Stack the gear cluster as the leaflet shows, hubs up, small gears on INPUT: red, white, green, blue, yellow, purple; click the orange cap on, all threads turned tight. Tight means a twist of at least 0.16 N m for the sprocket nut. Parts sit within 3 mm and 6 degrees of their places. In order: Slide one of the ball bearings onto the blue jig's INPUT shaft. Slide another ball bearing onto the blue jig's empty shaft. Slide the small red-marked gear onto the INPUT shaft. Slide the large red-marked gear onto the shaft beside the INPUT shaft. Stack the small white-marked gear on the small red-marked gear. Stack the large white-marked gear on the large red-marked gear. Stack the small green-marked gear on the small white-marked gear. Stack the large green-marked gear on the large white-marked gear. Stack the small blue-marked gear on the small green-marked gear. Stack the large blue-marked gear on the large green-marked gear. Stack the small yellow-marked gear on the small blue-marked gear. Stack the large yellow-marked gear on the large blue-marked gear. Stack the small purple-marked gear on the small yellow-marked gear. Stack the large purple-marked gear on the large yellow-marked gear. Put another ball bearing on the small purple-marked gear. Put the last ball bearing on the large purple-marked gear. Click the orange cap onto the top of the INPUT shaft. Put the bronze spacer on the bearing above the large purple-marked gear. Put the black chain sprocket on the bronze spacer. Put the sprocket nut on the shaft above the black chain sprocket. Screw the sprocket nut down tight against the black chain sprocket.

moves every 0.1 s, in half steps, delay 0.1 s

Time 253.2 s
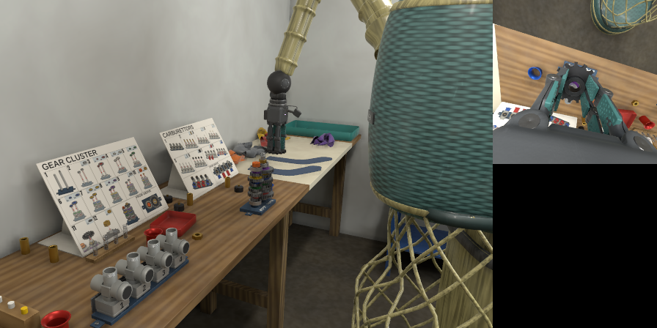C517 R532593616500600500457500410034e576423626

R475496510
R459498520
R447502524
R457510521
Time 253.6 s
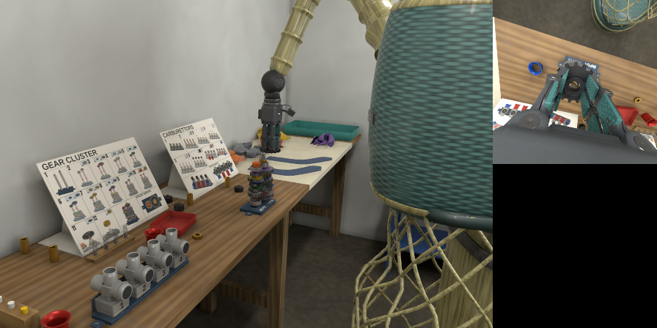C517 R524593620500600500457500410034e577428631

R475516510500502500500
R490518501
R498516498
R502516498
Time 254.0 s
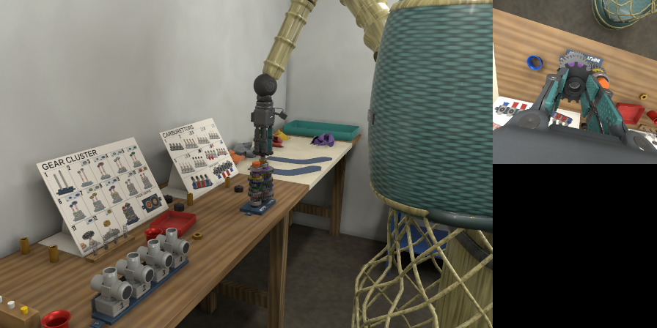C517 R521598621500600500456500410034e572432633

R502516498
R500518498
R500516498
R500510498
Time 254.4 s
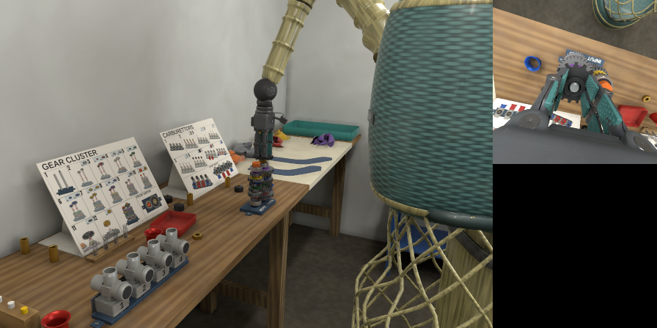C517 R521602621500600500456500410034e568434633

R502504498500500500510
R502502498500500500508
hold
hold
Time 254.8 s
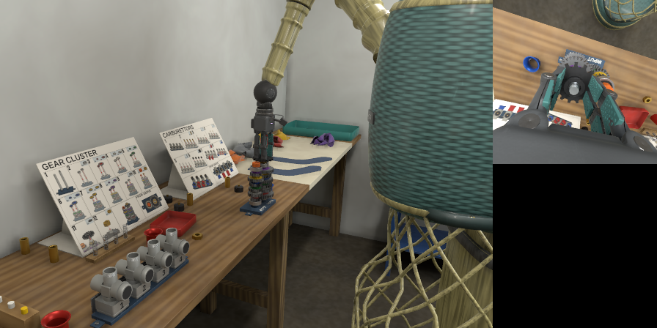C517 R521603621500600500456500410042e567434633

hold
hold
R500486498
R500470498
R502458498
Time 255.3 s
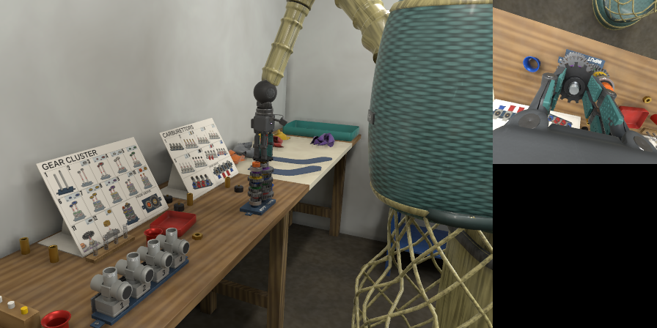C517 R520601621500600500456500410042e570433633

R501456496
R489466481e517484491
R473482466500504500503e483488478
R455496442500506500503e446492464
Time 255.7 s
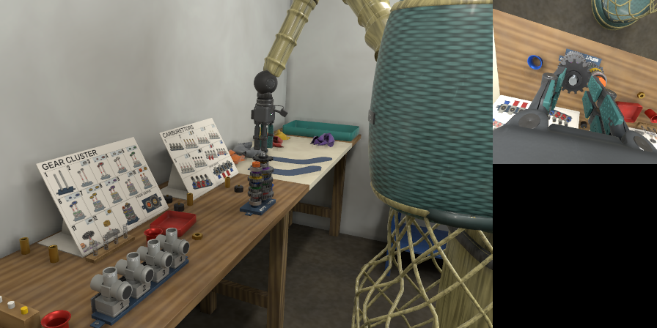C517 R519593619500600500456500410042e574429631

R442502422500508500500e422496451
R436512413500510500500e404502442
R438524410498510500500e399510436
R440536412498510500500
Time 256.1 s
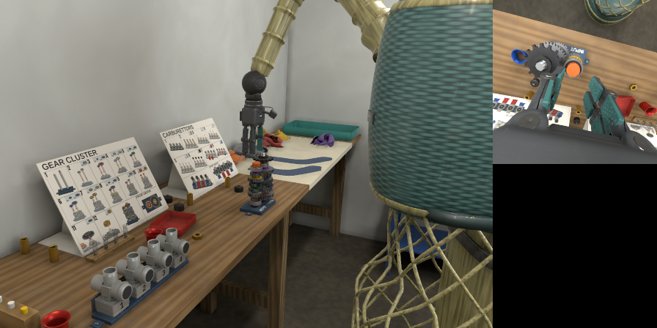C517 R507594603500600501450501414045e554429618

R439546416498510500500
R439554420498508502500
R444558422498508502500
R446560423498508502500
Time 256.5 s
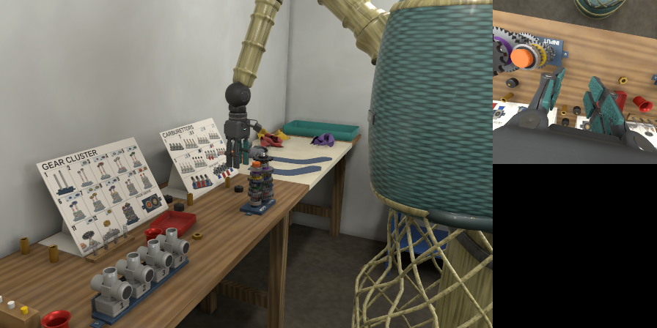C517 R494605585500600500444500417045e531437602

R446562423500508500500
R446564423500508500500
R446564423498508502500
R446564425498508502500e432558423
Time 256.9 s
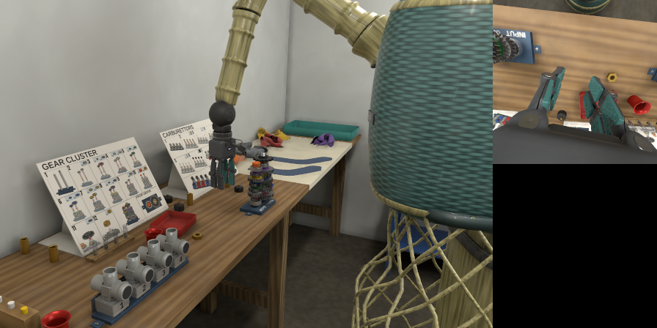C517 R482618568501600501439501421045e513449586

R447562427498508502500
R449558431500508502500
R454556438500508502500
R462548449
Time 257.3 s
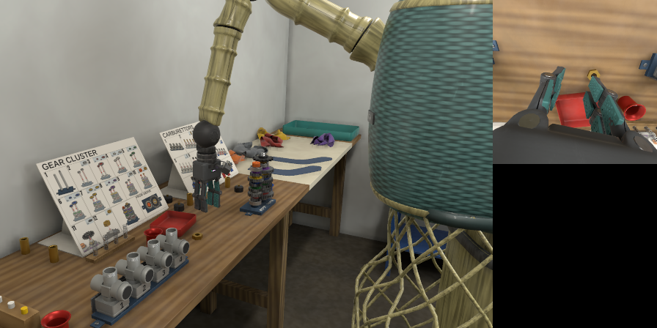C517 R471632553501600500434501425045e502462571

R472540464498504502500
R485528480
R495518493
R498508498500500500500
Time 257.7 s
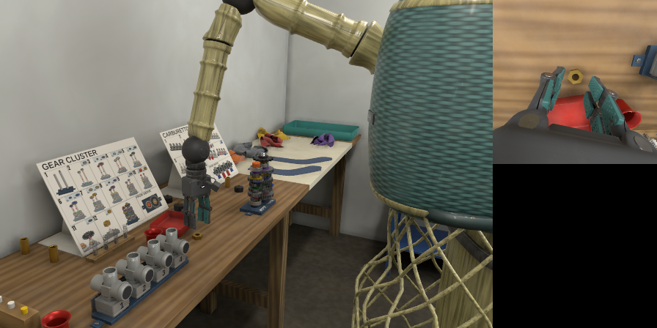C517 R466640546500600500432500426045e498468567

R500504500
hold
R500500500
hold
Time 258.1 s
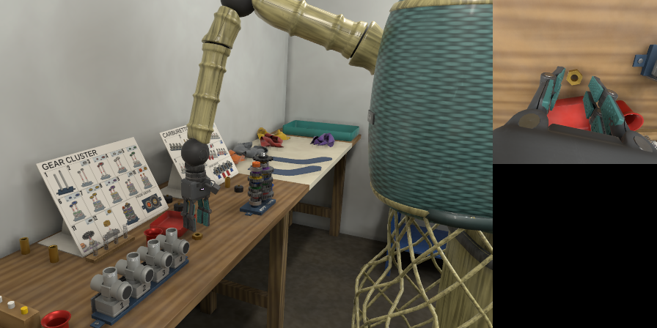C517 R465641546500600500432500426045e497469567

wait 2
R502506500500502500500
R504516499500504500500
R504530497502504500500
R502538498
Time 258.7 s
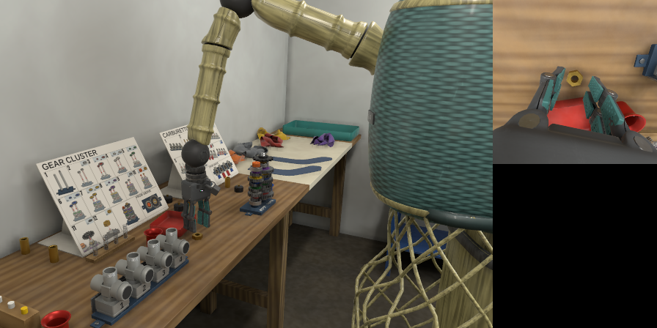C517 R466643546500600500431500428045e496472565

R502534498500502500500
R502522500
R502510500500498502500
R502504498500496502460
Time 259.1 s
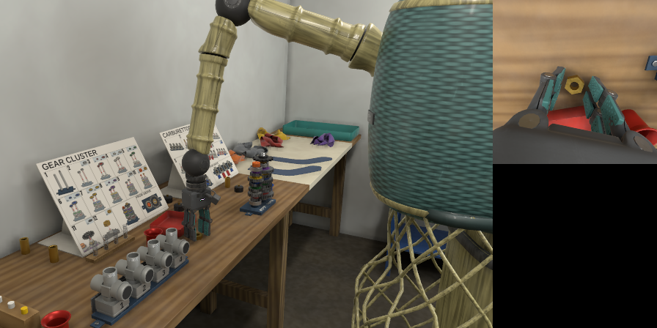C517 R466649546500600500430500428045e494476562

R500502498500500500460
R500500500500504500460
R500500502500502500490
R500500500500500500490
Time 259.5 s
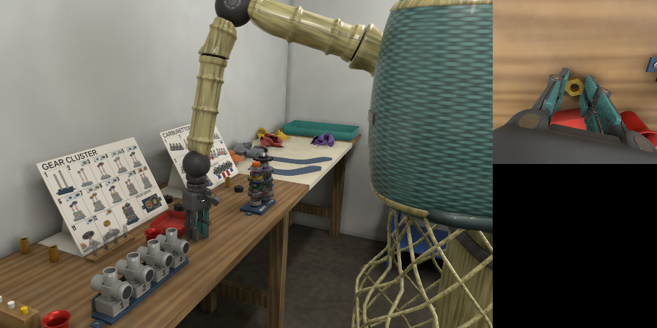C517 R466650546500600500430500429029e494476562

R500500500500500500490
hold
hold
hold
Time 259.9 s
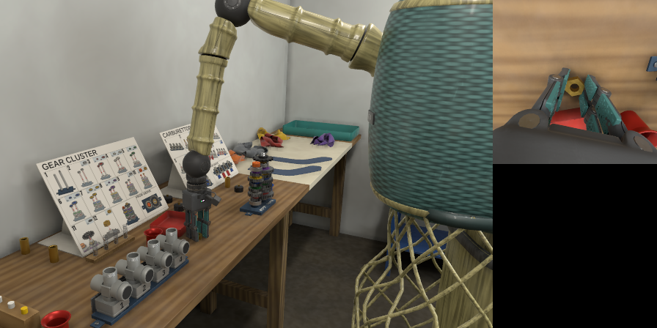C517 R466650546500600500430500428029e494476562

hold
R500488500
R500472500
R502454500
R504442501
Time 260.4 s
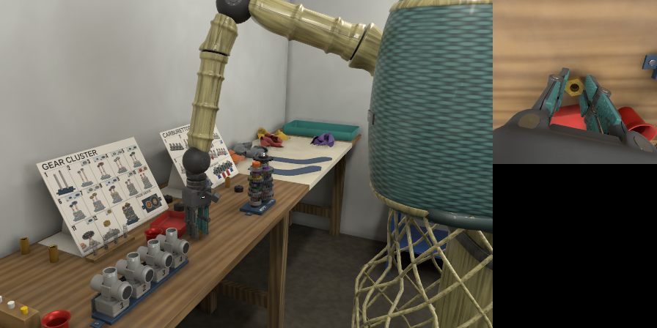C517 R466644546500600500430500428029e496472564

R515440516500506500500
R529444534500512498500e528446522
R544444552500516498500e534438527
R556440564500520500500e542434534
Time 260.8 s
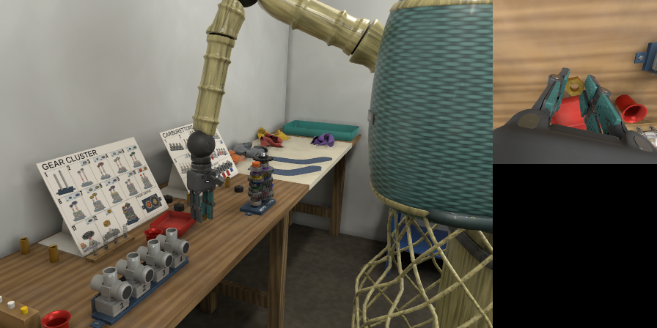C517 R472632553500600500425500434029e502459568

R561438568500520500500
R563438569502520498500
R561440570502522498500
R561440570500522498500
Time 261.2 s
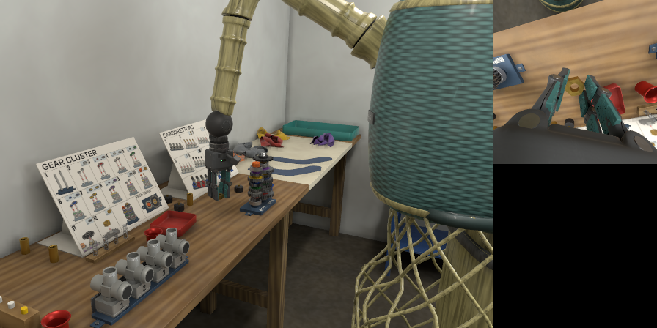C517 R485618568500600500415500447029e513444577

R561440570500522498500
R561440572502522500500
R561440572502522500500
R561442570502522498500
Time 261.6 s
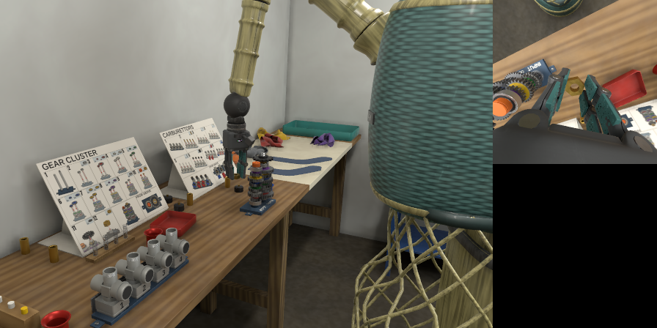C517 R499605583499600500408499461029e529431589

R564448573502522498500
R566454577502524500500
R566462575500524500500
R563470571500522498500
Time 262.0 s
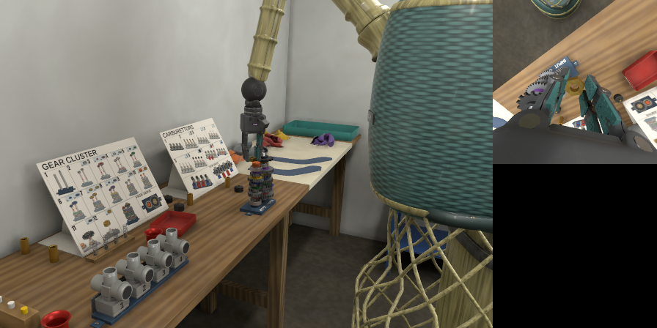C517 R513596599499600500402499478029e547422601

R556476564502520498500
R547482556502516498500e543482518
R535492543502512500500e526492510
R525502529502510500500e512500510
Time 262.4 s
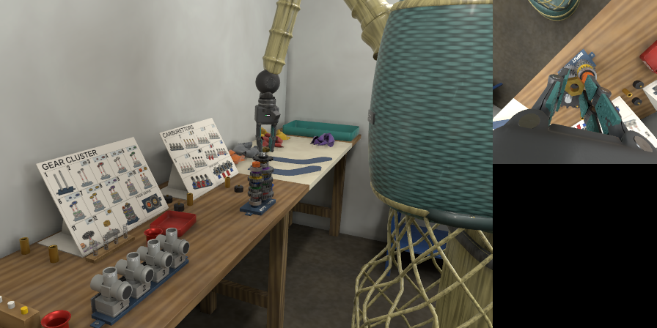C517 R524592611500600499400500490029e558419609

R513508516
R505510507
R500508500
R500502498
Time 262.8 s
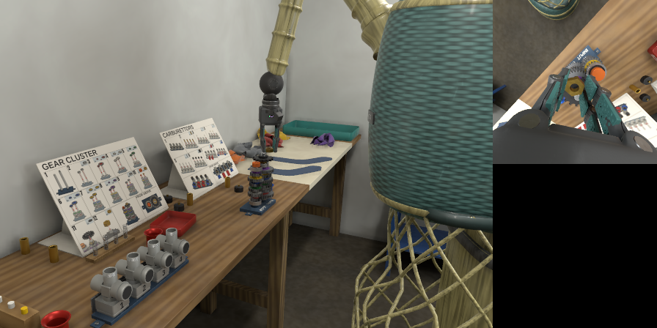C517 R525594613500600500400500493029e557420609

R500500498
hold
hold
hold
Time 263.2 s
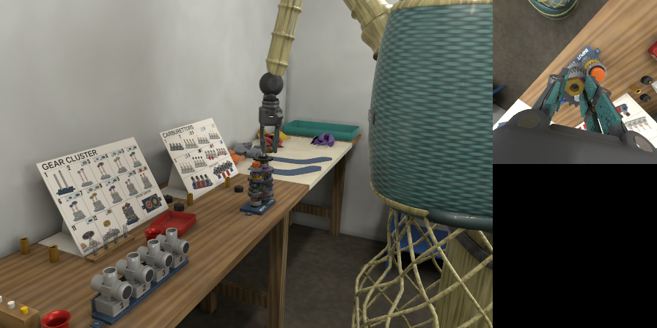C517 R525594613500600500400500493029e557420609

R495498507
R491498518
R482500531
R477504538
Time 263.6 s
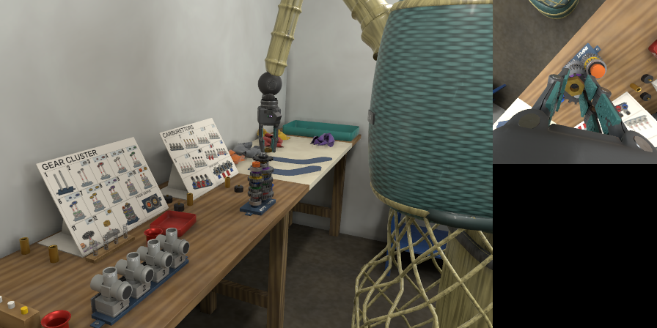C517 R523594617500600500400500493029e559422613

R482510529
R490516516
R497516505
R500512498
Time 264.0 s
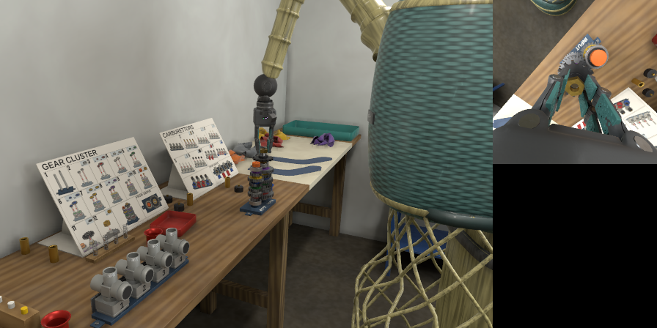C517 R520597621500600500400500493029e558425617

R502510498
R502508498
hold
hold
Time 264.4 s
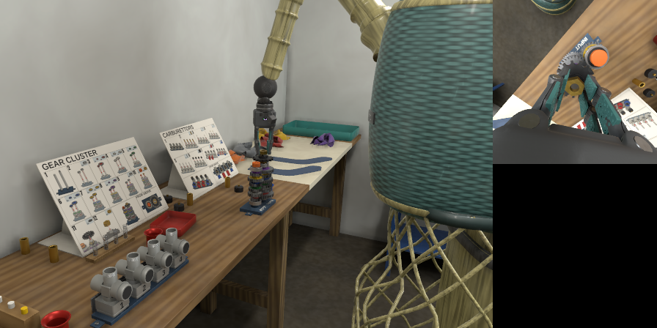C517 R520598621500600500400500493029e557426617

R500506498
R500502500500508500500
R500502500500538500500
R500502500500570500500
R500502500500586500500e481498481
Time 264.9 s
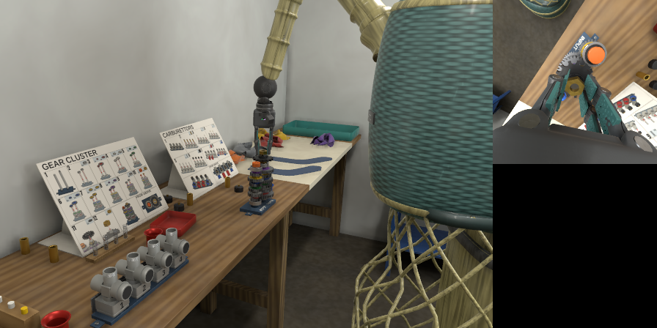C517 R520598621500600500402500520029e555425614

R500502500500590500500e493500495
R502502500500590500500e498502498
R502502500500590500500e493500493
R502502498500590500500
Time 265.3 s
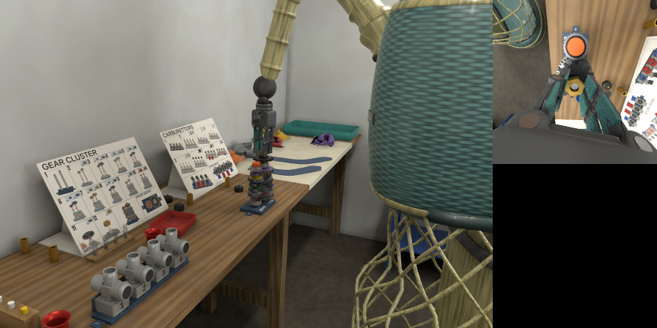C517 R520598621500600500435500576029e554425613

R502502498500590500500
R504502497500592500500
R504502497500586500500
R504502497500552500500
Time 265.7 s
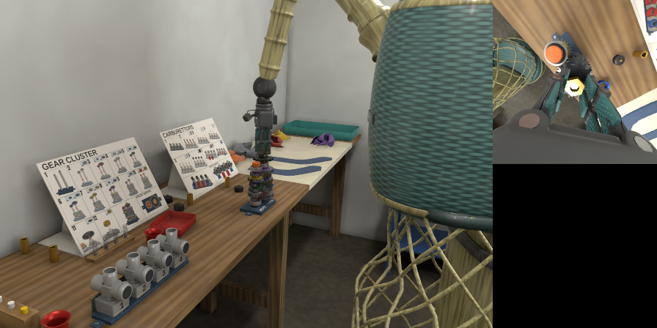C517 R520598622500600500495500600029e549424607

R504502497500520500500
hold
hold
R503502495500500500516
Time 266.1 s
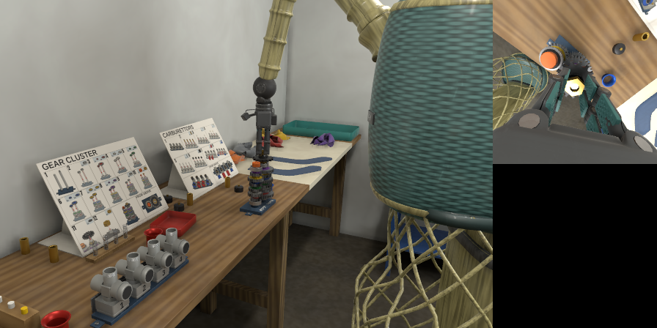C517 R520598622500600500504500600029e549424606

hold
hold
hold
R500498500500492500500
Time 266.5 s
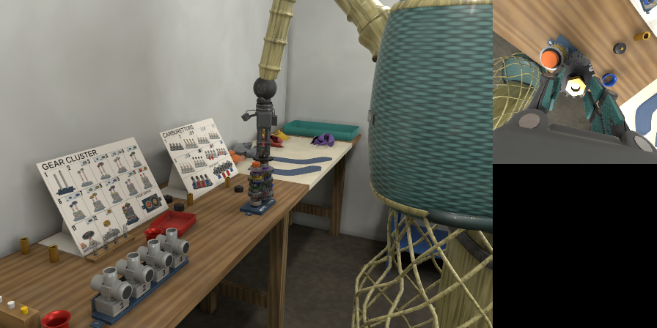C517 R520598621500600500504500600045e548424606

R500498500500454500500
R500500498500412500500
R502500500500392500500
R502500500500390500500
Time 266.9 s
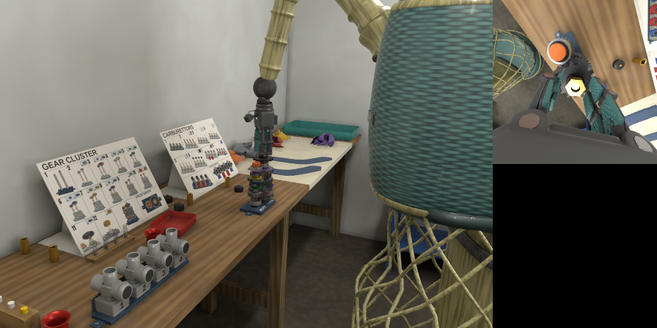C517 R521598621500600500451500587045e553425612

R500498500500390500500
R500498498500390500500
R500500498500390500500
R500500500500390500500
